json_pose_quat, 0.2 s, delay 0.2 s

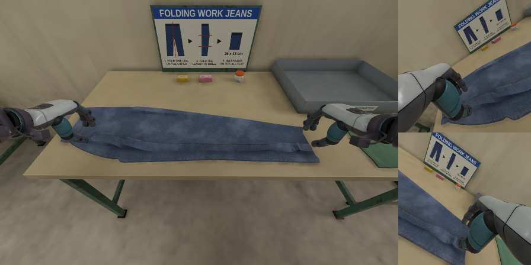R 565 -380 928, 22 1 -98, 98 -1 22, 39, tips 21 28 153, 30 88 155, 5 88 155. L 582 388 929, 22 -1 -98, -98 0 -22, 40, tips 21 -28 153, 30 -88 155, 6 -88 155. Base. Head 0 49. Camera 236 1 1311, 66 0 -75, 0 -100 0
{"right": {"position": [0.565, -0.380, 0.928], "rotation": [0.074, 0.704, 0.701, 0.081], "gripper": 0.039, "thumb": [0.021, 0.028, 0.153], "index": [0.030, 0.088, 0.155], "middle": [0.005, 0.088, 0.155]}, "left": {"position": [0.582, 0.388, 0.929], "rotation": [0.076, -0.702, 0.704, -0.080], "gripper": 0.040, "thumb": [0.021, -0.028, 0.153], "index": [0.030, -0.088, 0.155], "middle": [0.006, -0.088, 0.155]}, "base": [0.000, 0.000, 0.000], "head": [0.001, 0.849]}

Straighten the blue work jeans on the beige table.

{"right": {"position": [0.565, -0.381, 0.929], "rotation": [0.074, 0.704, 0.701, 0.082], "gripper": 0.040, "middle": [0.006, 0.088, 0.155]}, "left": {"position": [0.581, 0.387, 0.930], "rotation": [0.077, -0.702, 0.704, -0.080]}, "base": [-0.052, -0.060, -0.002]}
